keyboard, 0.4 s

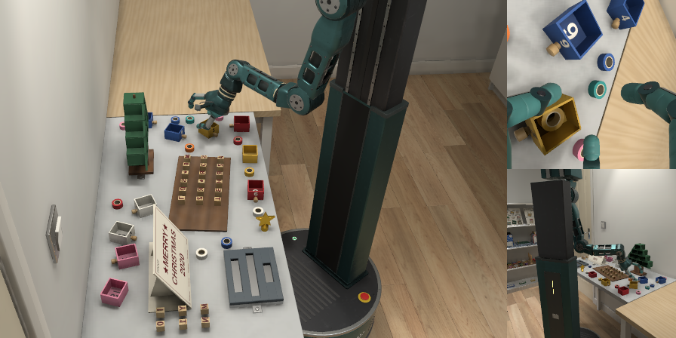R -136 1148 1645, -55 72 43, 3 -49 87, 68, tips 0 -43 153, 37 21 152, -36 21 152. Base. Camera 1228, 3 64 76, 100 -4 0

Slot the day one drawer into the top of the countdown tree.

> a21 r15 s14 i17 q20 l20
